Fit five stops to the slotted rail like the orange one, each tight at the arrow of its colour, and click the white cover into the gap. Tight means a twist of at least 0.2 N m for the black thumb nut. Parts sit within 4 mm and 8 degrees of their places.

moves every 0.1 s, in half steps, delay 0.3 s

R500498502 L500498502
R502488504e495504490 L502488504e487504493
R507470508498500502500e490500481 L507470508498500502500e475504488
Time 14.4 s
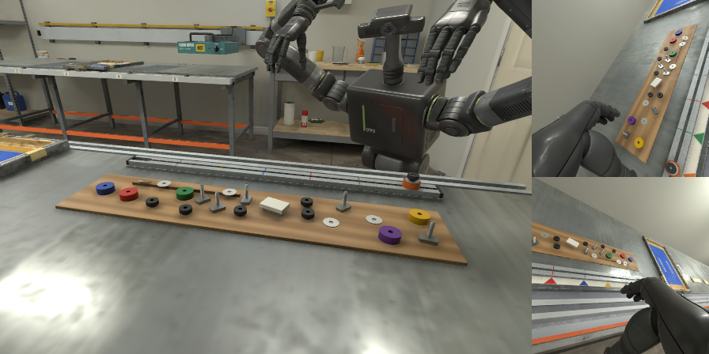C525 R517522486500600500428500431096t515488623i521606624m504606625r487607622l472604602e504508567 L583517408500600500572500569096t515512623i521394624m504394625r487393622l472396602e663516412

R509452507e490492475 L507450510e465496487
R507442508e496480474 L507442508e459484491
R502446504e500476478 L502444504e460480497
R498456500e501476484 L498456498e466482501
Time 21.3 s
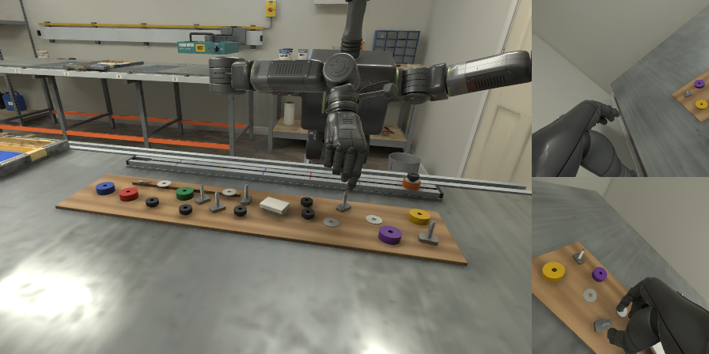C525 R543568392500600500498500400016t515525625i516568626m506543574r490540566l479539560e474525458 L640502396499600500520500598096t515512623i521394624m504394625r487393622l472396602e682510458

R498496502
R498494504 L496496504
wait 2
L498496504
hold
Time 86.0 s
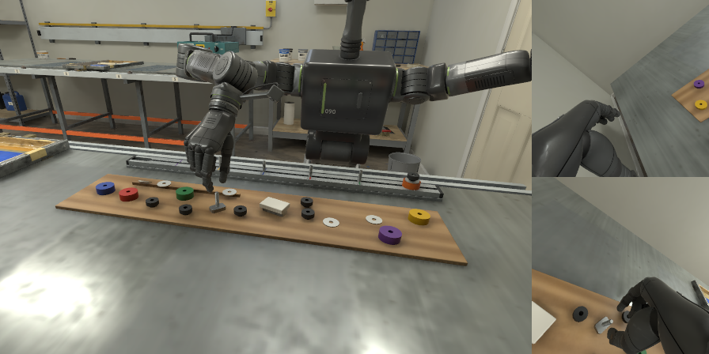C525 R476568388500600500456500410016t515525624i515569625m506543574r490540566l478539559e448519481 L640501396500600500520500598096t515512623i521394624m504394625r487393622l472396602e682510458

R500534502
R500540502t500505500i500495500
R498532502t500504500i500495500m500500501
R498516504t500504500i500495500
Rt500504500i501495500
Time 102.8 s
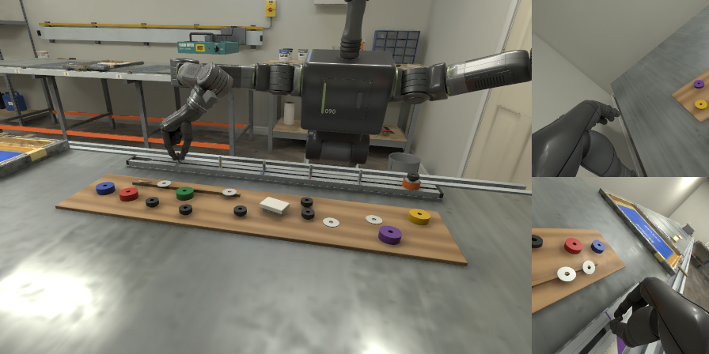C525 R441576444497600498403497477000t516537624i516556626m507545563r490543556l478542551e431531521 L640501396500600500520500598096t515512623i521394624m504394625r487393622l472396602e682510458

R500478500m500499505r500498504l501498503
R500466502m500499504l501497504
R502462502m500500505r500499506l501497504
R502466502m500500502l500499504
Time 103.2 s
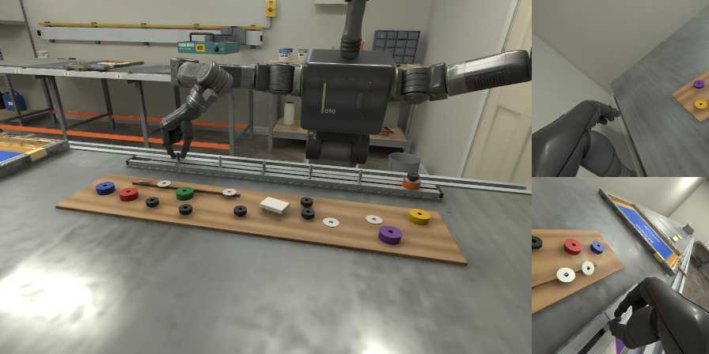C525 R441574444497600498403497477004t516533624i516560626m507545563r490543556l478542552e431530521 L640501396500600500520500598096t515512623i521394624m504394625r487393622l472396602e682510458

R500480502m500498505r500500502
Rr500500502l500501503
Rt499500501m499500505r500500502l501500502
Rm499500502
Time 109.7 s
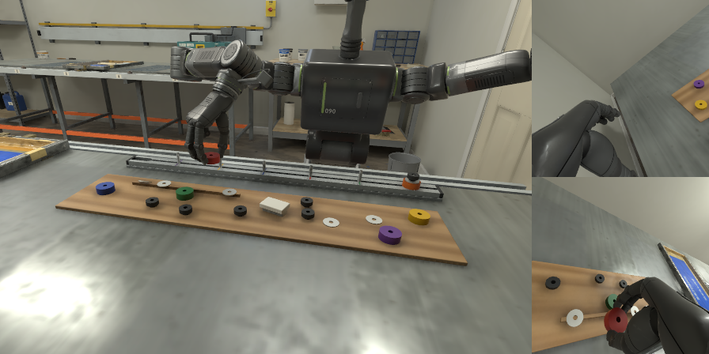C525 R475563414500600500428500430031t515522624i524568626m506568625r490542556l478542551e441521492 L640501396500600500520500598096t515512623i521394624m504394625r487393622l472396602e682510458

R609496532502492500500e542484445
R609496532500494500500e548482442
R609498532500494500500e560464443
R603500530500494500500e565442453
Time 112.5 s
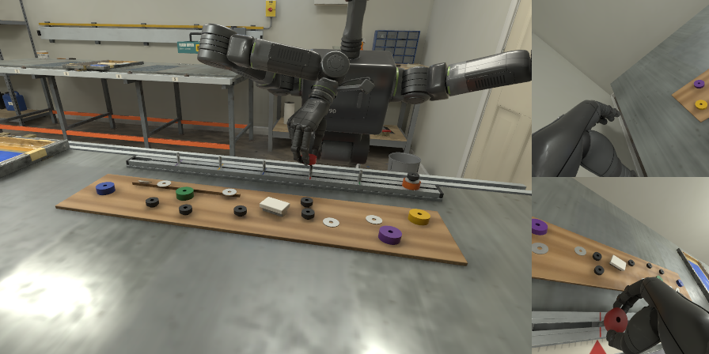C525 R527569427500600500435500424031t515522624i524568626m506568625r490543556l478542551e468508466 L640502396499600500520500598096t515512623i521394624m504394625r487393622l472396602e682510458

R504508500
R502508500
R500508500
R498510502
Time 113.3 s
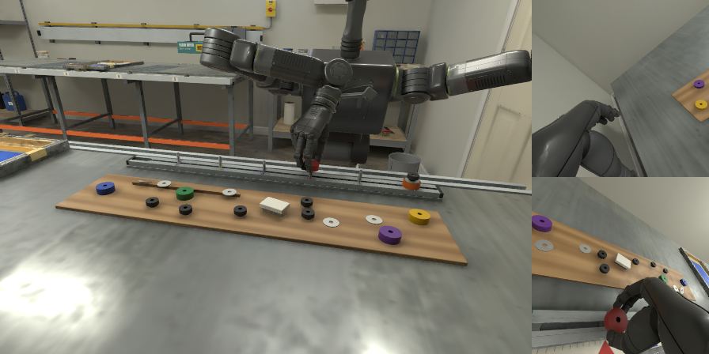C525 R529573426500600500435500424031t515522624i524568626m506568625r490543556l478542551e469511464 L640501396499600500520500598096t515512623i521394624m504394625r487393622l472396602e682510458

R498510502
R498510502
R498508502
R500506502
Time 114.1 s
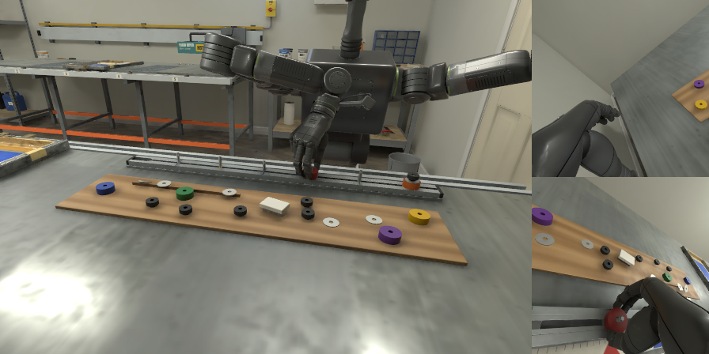C525 R529577426500600500435500424031t515522624i524568626m506568625r490543556l478542551e470513463 L640501396499600500520500598096t515512623i521394624m504394625r487393622l472396602e682510458

R498498502500498500500t500509498i500496499m500496499
R498498502500496500500t500503500i500498500m500498500
R498498502500492500500t500499500i500501500m500501500
R498496502500490500500t500499500
R498496504500490500500t500498500i500502500m500502500
R498496502498492500500t500498500i500503500m500503500
R498492502498490500500t500495500i500506500m500506500r500499501l500500501
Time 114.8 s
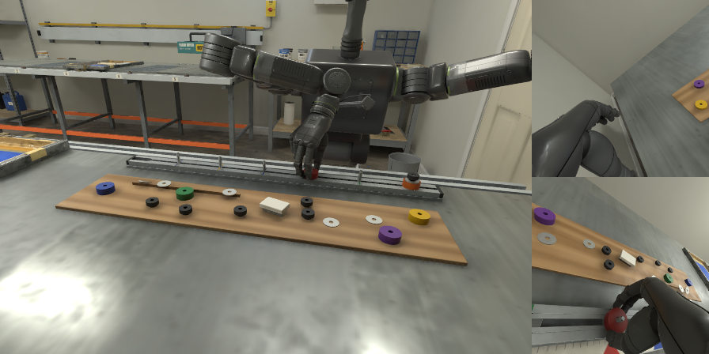C525 R529578426500600500438500421033t515520625i524569626m506569626r490543556l478542551e469513464 L640501396499600500520500598096t515512623i521394624m504394625r487393622l472396602e682510458

R498474502t500491500i500512500m500511500r500498504l500499504
R500454502t500488500i500514500m500513500r500499503l501497504
R506440498500498500500t500493500r500498506l500499504
R515436489502494500500i500504499r500499504
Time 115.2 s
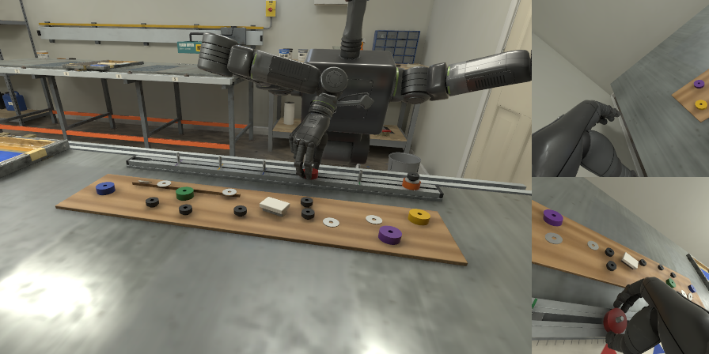C525 R529576426500600500444500417041t515517625i524573626m506574626r490543556l478542551e467512465 L640502396499600500520500598096t515512623i521394624m504394625r487393622l472396602e682510458

R538454467500486500500r500500504l500500502
R562474445500476500500r500500502
R577492434500470500500r500500502l500500502
R581496430500468500500r500500502l500500502
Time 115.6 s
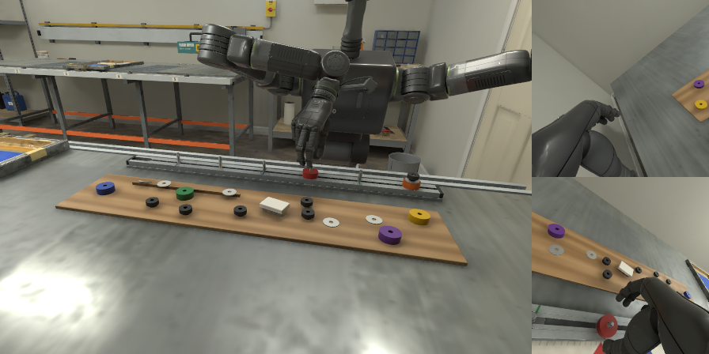C525 R531565424500600500447500416061t515508625i524585625m506585626r490541562l478540556e470507466 L640501396499600500520500598096t515512623i521394624m504394625r487393622l472396602e682510458

R581498430498468498500r500500502
R581498430498468498500l501500501
R579498432498468498500l501500501
R581498430498468498500
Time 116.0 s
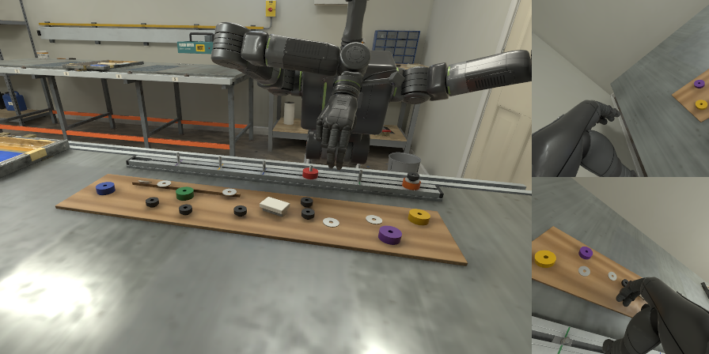C525 R547563410499600501465500406061t515508625i524585625m506585626r490541565l478540558e482509458 L640502396500600500520500598096t515512623i521394624m504394625r487393622l472396602e682510458

R581500430498468498500l500499501
R581500430498470498500
R571506436498472500500e575538478
R558516449498476500500e565546481
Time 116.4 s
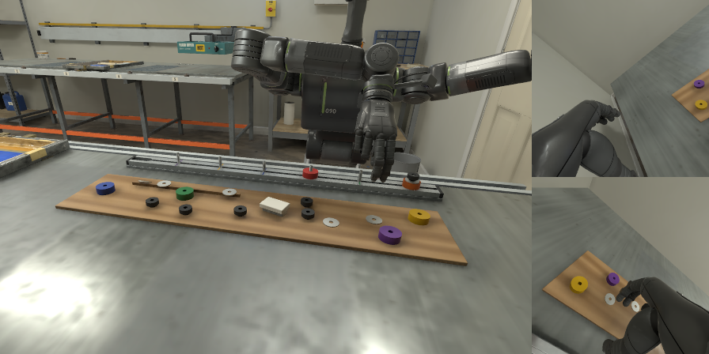C525 R564563396500600501487501401061t515508625i524585625m506585626r490541566l479540559e496512453 L640501396500600500520500598096t515512623i521394624m504394625r487393622l472396602e682510458

R536528469498484498500
R517530487
R502520498
hold
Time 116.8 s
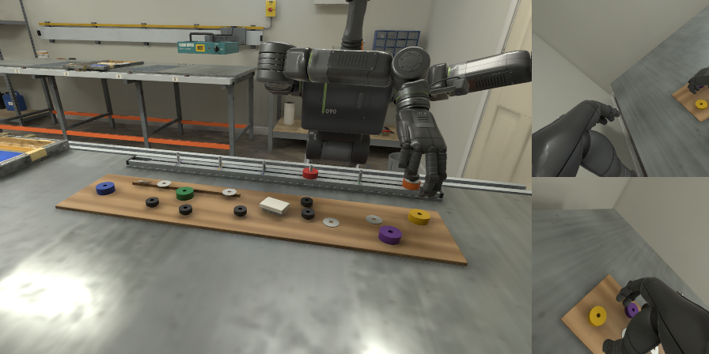C525 R578566383499600501505501400061t515508625i524585625m506585626r490541566l478539560e508520449 L640502396500600500520500598096t515512623i521394624m504394625r487393622l472396602e682510458

R498498502
hold
hold
R498514502t500504500i500494501m500495500
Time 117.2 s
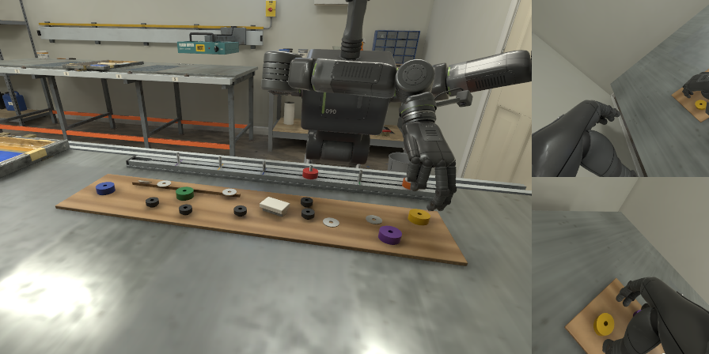C525 R579570382500600500507500400061t515508625i524585625m506585626r490541566l478539560e509521449 L640501396500600500520500598096t515512623i521394624m504394625r487393622l472396602e682510458

R498530502
R498540502t500504500i500495500m500495500
R498538502t500504500i500495500m500494500e502534496
R498534502t500504500i500494500m500494500e502538496
R498526502t500504500i500494500m500494500e502534496
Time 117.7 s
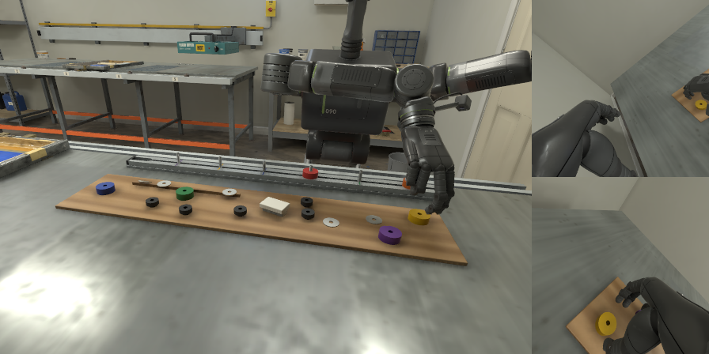C525 R579574382500600500507500400054t515511625i524580626m506581626r490541566l478539560e508524449 L640501396499600500520500598096t515512623i521394624m504394625r487393622l472396602e682510458

R498514502t500504500i500494500m500494500e504520498
Rt500504500i500493500m500494500
Rt500505500i500494500m500494500
Rt500505500i500493500m500494500
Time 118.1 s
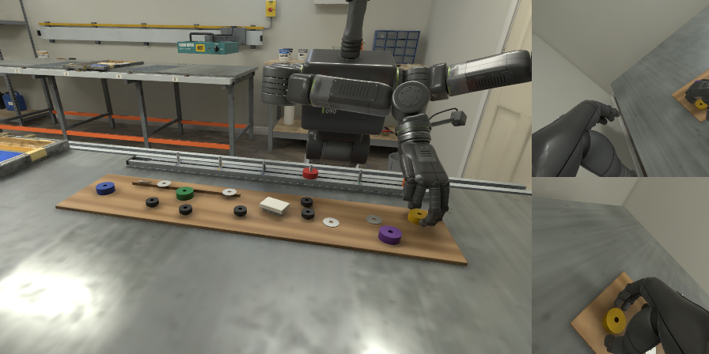C525 R579581382500600500507500400043t515516625i524573626m506574626r490541566l478539560e508530448 L640502396499600500520500598096t515512623i521394624m504394625r487393622l472396602e682510458

Rt500505500i500499500m500494500
Rt500503499i499497499m500498499
Rt500507498i499496498m500497498r500500499l501500499
Rt500512497i499493498m500496497r500500497l501500497
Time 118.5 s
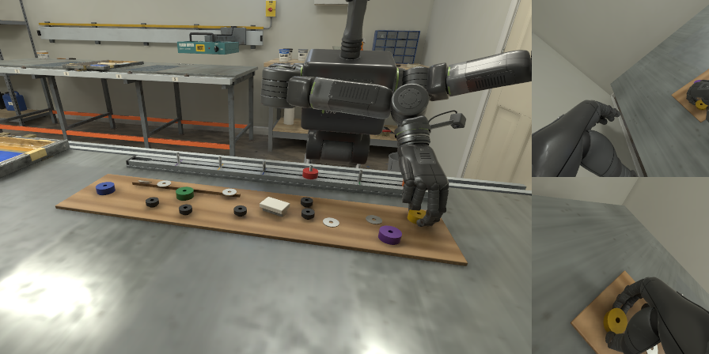C525 R579581382500600500507500400033t515519625i524567626m506567626r490541566l478539560e508530448 L640501396499600500520500598096t515512623i521394624m504394625r487393622l472396602e682510458

hold
Rr500500497l501500497
Rm500495499r500500497l501501497
R498498502t501510499
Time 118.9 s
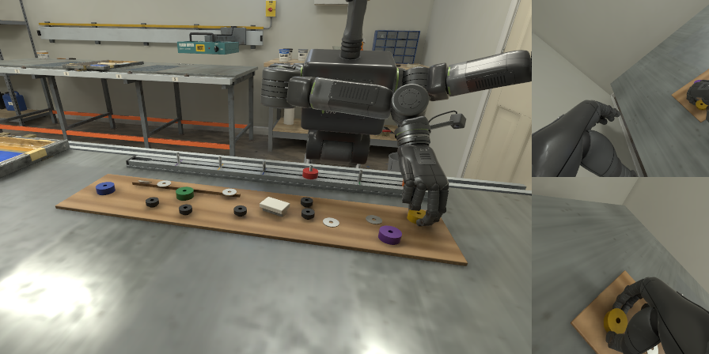C525 R579581382500600500507500400031t515521624i524566625m506567625r490541564l479539558e508530448 L640502396499600500520500598096t515512623i521394624m504394625r487393622l472396602e682510458

R498494502r500500497l500500498
R498472502r500500497l500500498
R498446502
R496424504t501511498r500501497l500501498
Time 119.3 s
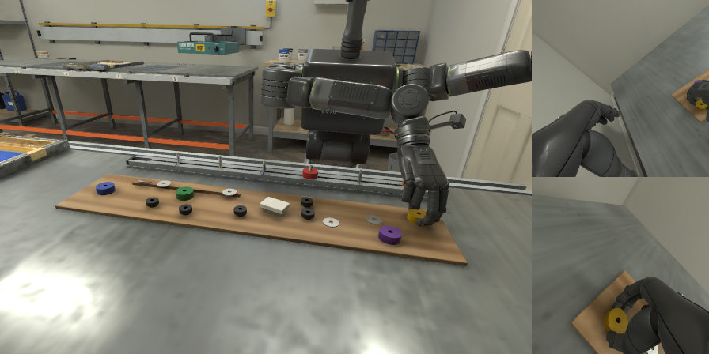C525 R579581382500600500507500400031t515521624i524566625m506567625r490541561l480540555e508530448 L640501396499600500520500598096t515512623i521394624m504394625r487393622l472396602e682510458

R489418509
R460434523500502500500
R427460538r499501499l500501499
R405482545500504500500
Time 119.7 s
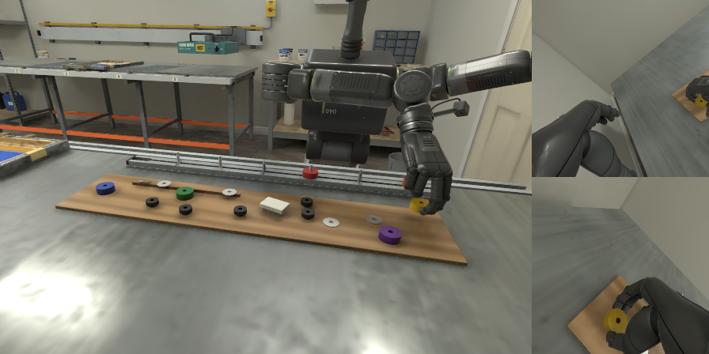C525 R579570382500600500507500400031t515521625i524566625m506567625r491541558l479540552e507523449 L640501396499600500520500598096t515512623i521394624m504394625r487393622l472396602e682510458

R398492550500504500500
R398496552500504500500
R400498552502504500500
R400498552502504500500
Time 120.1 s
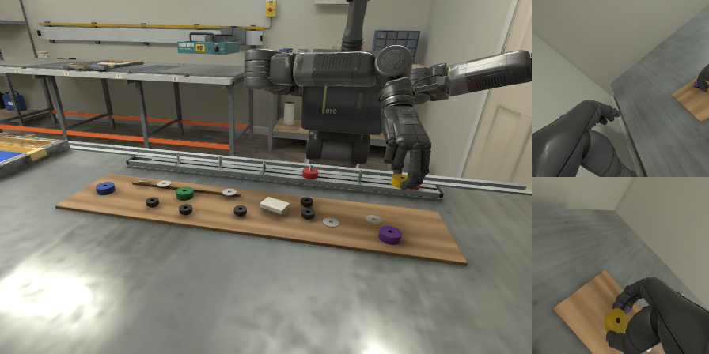C525 R564563389500600499505499400031t515521624i524566625m506567625r490542556l478541551e489520453 L640501396499600500520500598096t515512623i521394624m504394625r487393622l472396602e682510458

R400498552502504502500
R398498552502506502500
R398498552
R398498552500504500500
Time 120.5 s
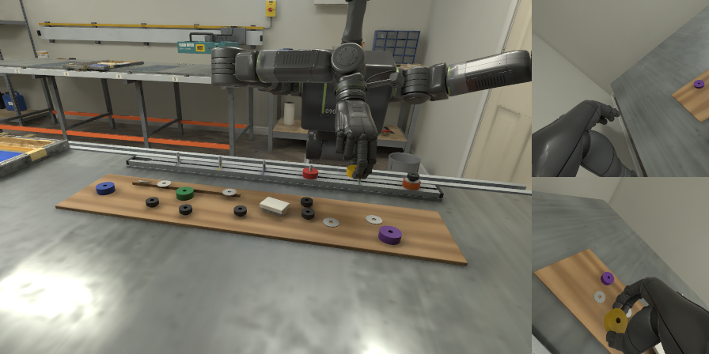C525 R543563399500600499502499400031t515521624i524566625m506567625r490542556l478541551e469520462 L640501396499600500520500598096t515512623i521394624m504394625r487393622l472396602e682510458

R398498550500504500500
R400498550500504500500
R398498552502504500500
R400498552502504500500
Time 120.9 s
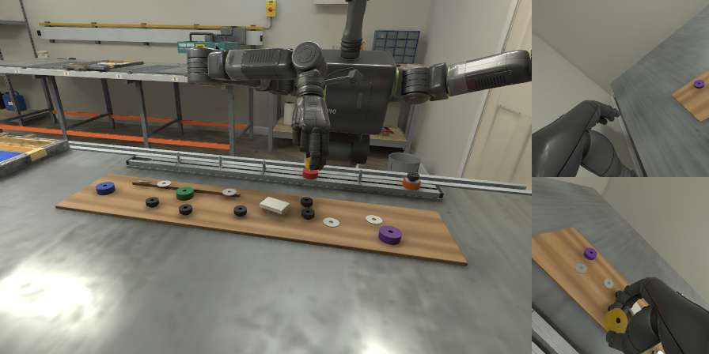C525 R523563410500600499498499400031t515521624i524566625m506567625r490542556l478541551e452522476 L640501396499600500520500598096t515512623i521394624m504394625r487393622l472396602e682510458

R398498552502506500500
R398498550
R400496550500504500500
R400496550500504502500
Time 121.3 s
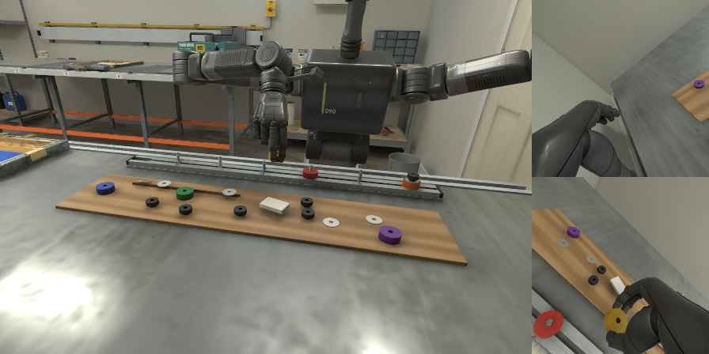C525 R502563420500600500495500400031t515521624i524566625m506567625r490542556l478541551e439526495 L640501396499600500520500598096t515512623i521394624m504394625r487393622l472396602e682510458

R400498552500504502500
R407500547500504500500
R421506542500504500500
R444516528
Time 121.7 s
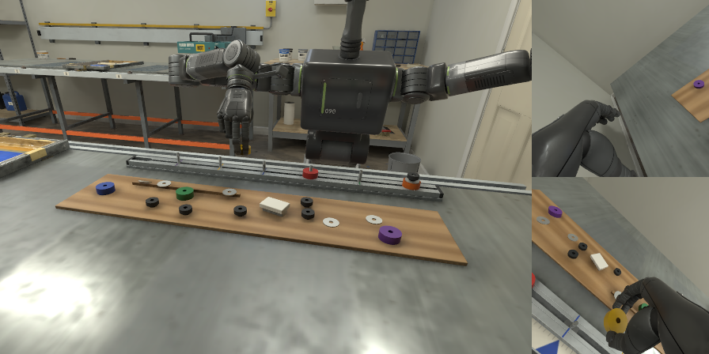C525 R481563430500600500492500400031t515521624i524566625m506567625r490542556l478541551e431530516 L640501396499600500520500598096t515512623i521394624m504394625r487393622l472396602e682510458

R469522516502502500500
R488516505
hold
hold
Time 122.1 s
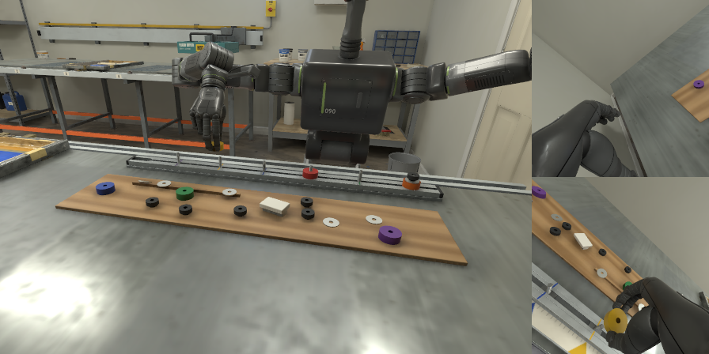C525 R467566437500600500490500400031t515521624i524566625m506567625r490542556l478541551e430533529 L640501396500600500520500598096t515512623i521394624m504394625r487393622l472396602e682510458

hold
hold
hold
R502496502
R504496502
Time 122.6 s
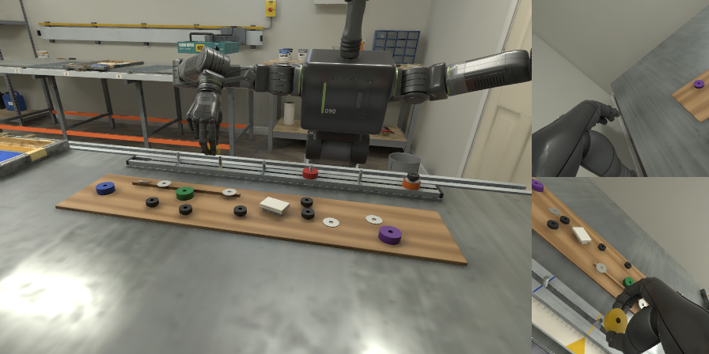C525 R466567437500600500490500401031t515521624i524566625m506567625r490542556l478541551e430533529 L640501396500600500520500598096t515512623i521394624m504394625r487393622l472396602e682510458

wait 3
R502498502
R506500502
R510502503
R512502503
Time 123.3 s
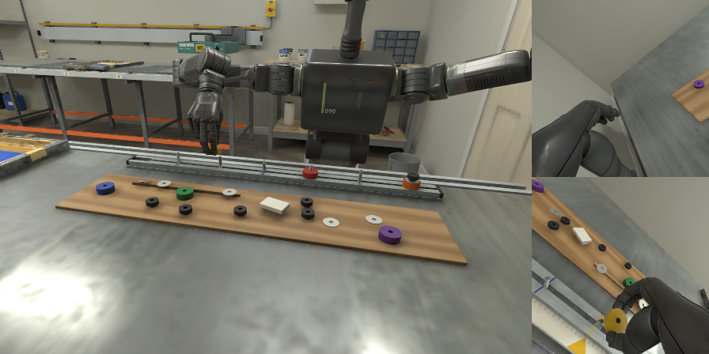C525 R466567437500600500490500401031t515521624i524566625m506567625r490542556l478541551e430533529 L640501396500600500520500598096t515512623i521394624m504394625r487393622l472396602e682510458

R512502503
R512504503
R510506503
R508506503
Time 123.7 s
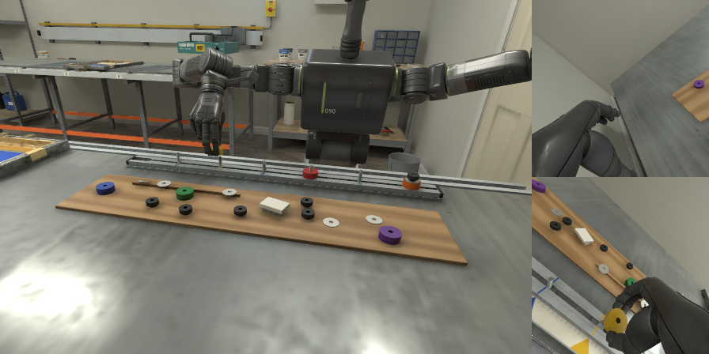C525 R468568437500600500490500401031t515521624i524566625m506567625r490542556l478541551e430533528 L640501396500600500520500598096t515512623i521394624m504394625r487393622l472396602e682510458

R506508504
R504508504
R502508502
R500508500498500500500
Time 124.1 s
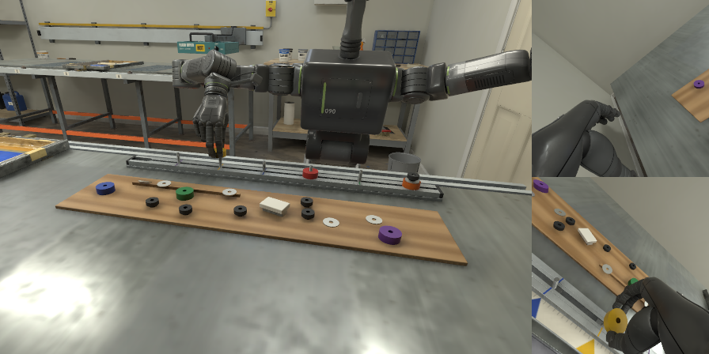C525 R470570437500600500490500401031t515521624i524566625m506567625r490542556l478541551e430533528 L640501396500600500520500598096t515512623i521394624m504394625r487393622l472396602e682510458

R500510502
R500510502
R500508502
R500508502
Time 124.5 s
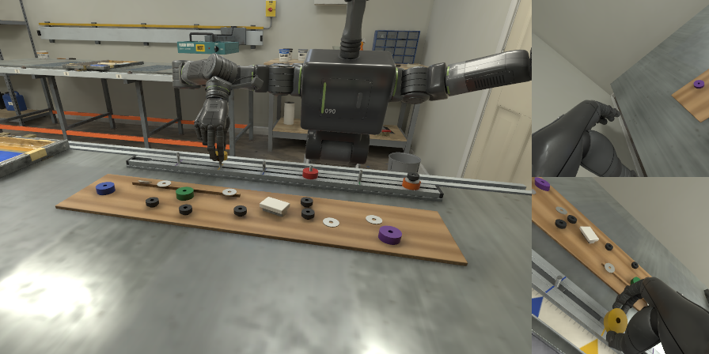C525 R470572437500600500490500401031t515521624i524566625m506567625r490542556l478541551e430534528 L640501396500600500520500598096t515512623i521394624m504394625r487393622l472396602e682510458

R500510502
R500510502
R500510502
R500508502
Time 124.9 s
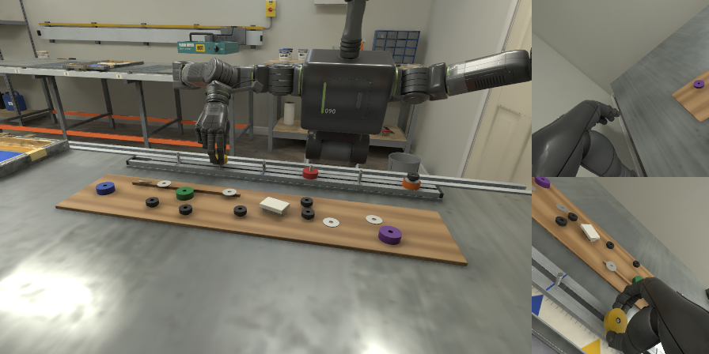C525 R470575437500600500490500401031t515521624i524566625m506567625r490542556l478541551e430534529 L640501396500600500520500598096t515512623i521394624m504394625r487393622l472396602e682510458

R502506502
Rt502511498i499495499r500501499l500501500
hold
hold
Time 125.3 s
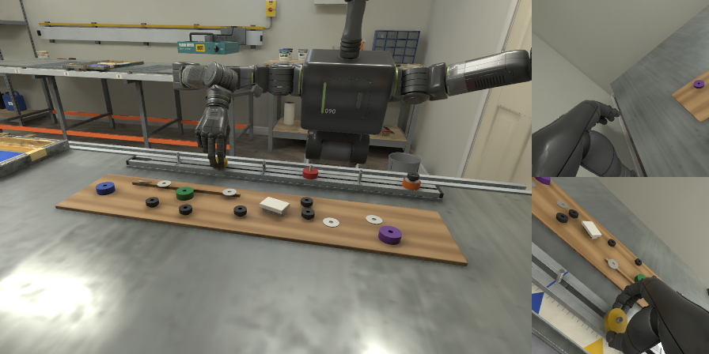C525 R470577437500600500490500401031t515521624i524566625m506567625r490542556l478541551e430535529 L640501396500600500520500598096t515512623i521394624m504394625r487393622l472396602e682510458

R500498502500504500500t501508499i499496499m500496499
R500498500500508500500t500502500i500499500m500499500
R500496500500510500500t499499500i500501500m500501500
R500496502500510500500t499499500m500502500
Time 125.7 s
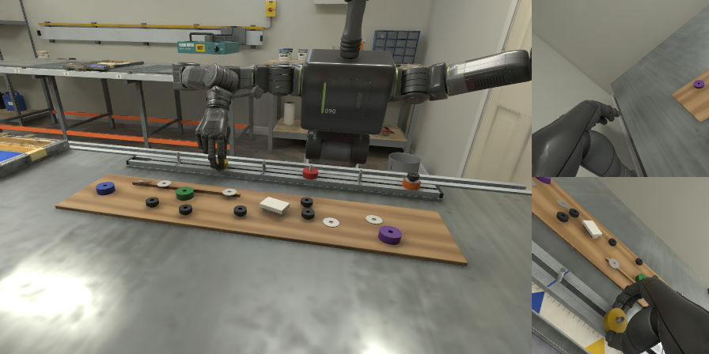C525 R471577437500600500489500401031t516521624i524567626m506567625r490543556l478542551e430535529 L640501396500600500520500598096t515512623i521394624m504394625r487393622l472396602e682510458

R500494502500510500500t500498500i500502500m500502500
R500490502500508500500t500498500i500503500m500503500
R500472502t500494500i500508500m500508500r500499502l500499501
R500452502500504500500t499490500i500513500m500513500r500498504l501497503e501484490
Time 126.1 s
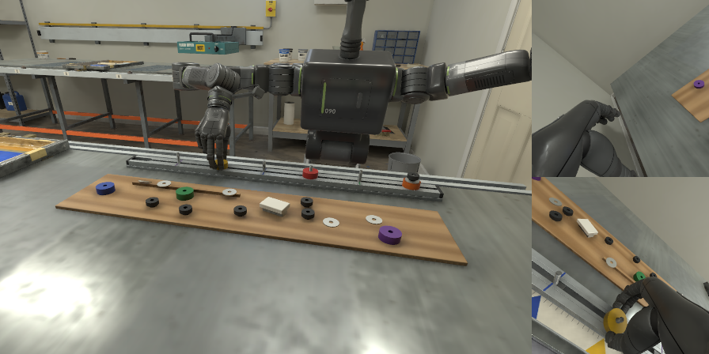C525 R470577437500600500483500402034t516519625i524568626m506569626r490543556l478542551e430535527 L640501396500600500520500598096t515512623i521394624m504394625r487393622l472396602e682510458

R498438496500508500500t499489500i500514500m500514500l500499503e501478484
R495436486500514500500t500494500r500499506l501499505
R490456475500524500500l501499504
R485478465500534500500t500501500r500500504l500500503
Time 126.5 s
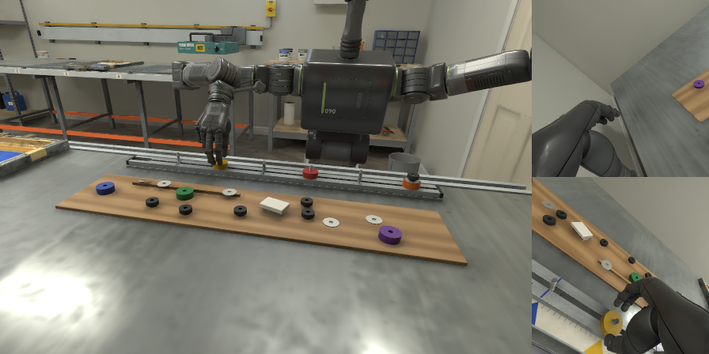C525 R470571437500600500479500402052t515512625i524578626m506579626r490541558l478540553e430532526 L640501396500600500520500598096t515512623i521394624m504394625r487393622l472396602e682510458

R481492461500540502500i499500500r500500502l500500502
R481496461500542502500r500500502l500500502
R483498461500540500500r500500502
R483500461500540500500
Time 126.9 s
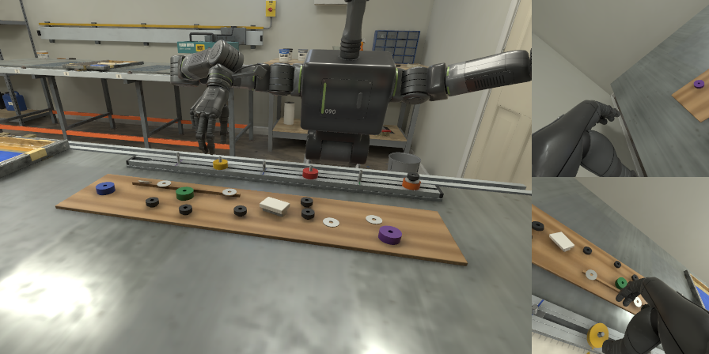C525 R468563431501600500461500408062t515508625i524585626m506586626r490540564l478540557e432529516 L640501396500600500520500598096t515512623i521394624m504394625r487393622l472396602e682510458

R483498461500540500500
R483498461500540502500
R483498461500540502500
R483498461500540500500
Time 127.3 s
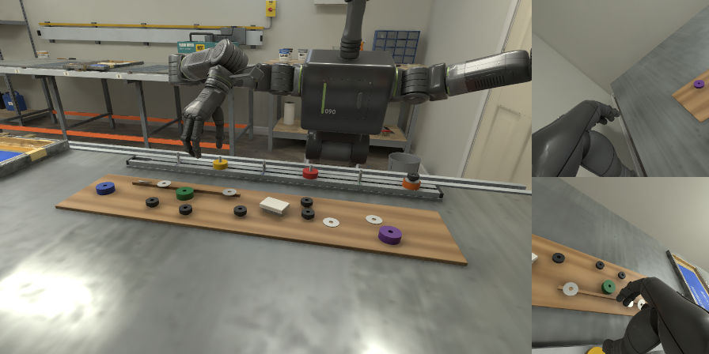C525 R464563423500600500436501423062t515508625i523585626m506586626r490540566l478539559e434528505 L640501396500600500520500598096t515512623i521394624m504394625r487393622l472396602e682510458

R481498461498540500500
R481498461498540500500
R483498461500540502500
R483498461500540502500
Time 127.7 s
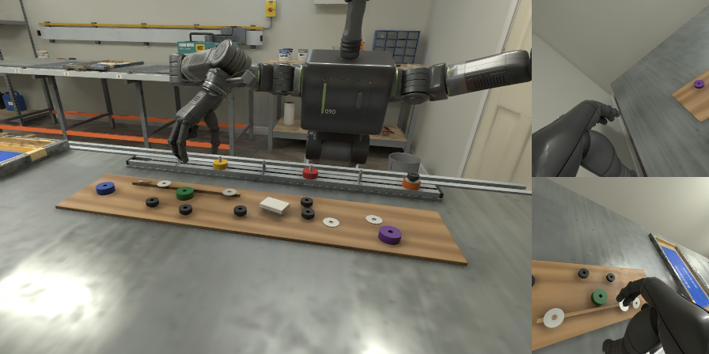C525 R461563415501600500417501444062t515508625i523585626m506586626r490540566l478539559e439526494 L640501396500600500520500598096t515512623i521394624m504394625r487393622l472396602e682510458

R483506463500538502500
R483516467498536500500
R488526479498524500500
R495530490500512500500
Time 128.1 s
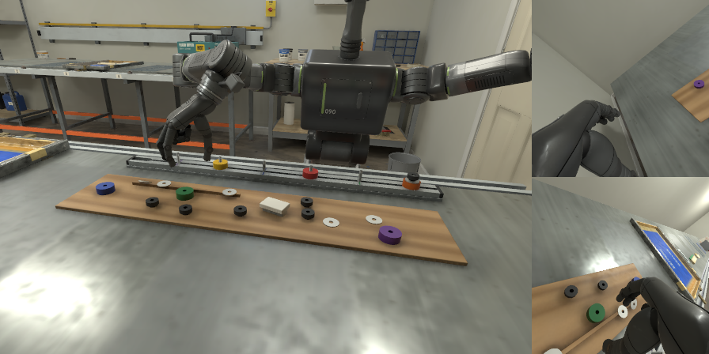C525 R457563406500600500405500470062t515508625i523585626m506586626r490540566l478539559e446526483 L640501396500600500520500598096t515512623i521394624m504394625r487393622l472396602e682510458

R498520498
hold
R500500502
hold
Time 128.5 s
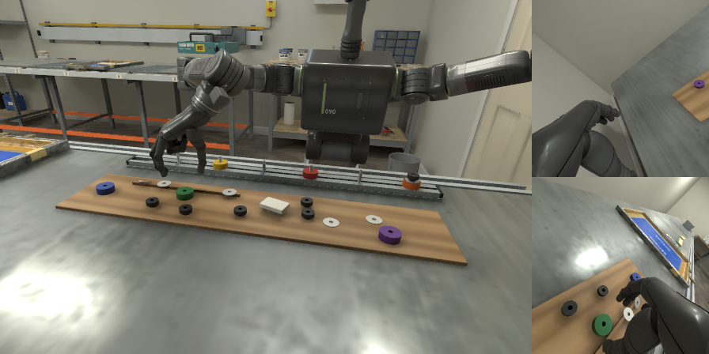C525 R455568402500600500401500484062t515508625i523585626m506586626r490540566l478539559e448527479 L640501396500600500520500598096t515512623i521394624m504394625r487393622l472396602e682510458

hold
hold
R498514502t500501500i500499500m500497500
R498530502t500503500i500497500m500495500
R498540502m500495500
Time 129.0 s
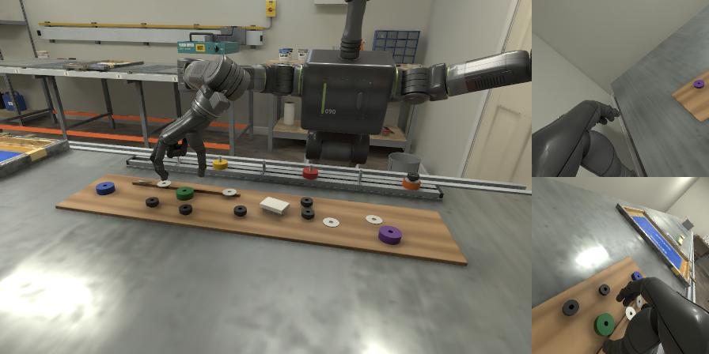C525 R455570402500600500401500484062t515508625i523585626m506586626r490540566l478539559e448528479 L640501396500600500520500598096t515512623i521394624m504394625r487393622l472396602e682510458

R500538502t500504500i500496500m500494500
R500534502t500503500i500496500m500494500
R500526502t500504500i500496500m500494500
R500514502t500504500i500495500m500494500
